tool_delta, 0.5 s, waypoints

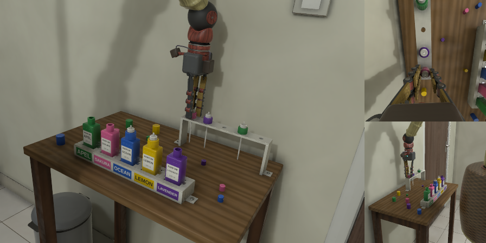R 59 309 859, 0 100 0, -52 0 -86, 25. Base. Camera 433, 3 38 93, 100 -9 0

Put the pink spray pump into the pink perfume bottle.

R497505394500500489490
